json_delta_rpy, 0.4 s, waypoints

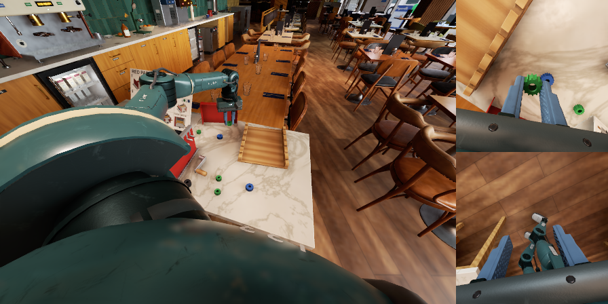R 256 -425 253, -3 0 -100, -82 -57 3, 59. L 508 529 127, 0 -1 -100, -87 49 0, 23. Base. Head 48 46. Camera 83 60 568, 46 52 -72, 75 -66 0

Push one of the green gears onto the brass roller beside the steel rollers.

{"right": {"position": {"x": 0.0, "y": -0.1, "z": 0.0}}, "left": {"position": {"x": 0.3, "y": -0.4, "z": -0.6}, "grip": 0.00}, "base": {"forward": -4.2, "left": 5.5, "turn_left": 0.0}, "head": {"pan": -0.1, "tilt": 0.0}}
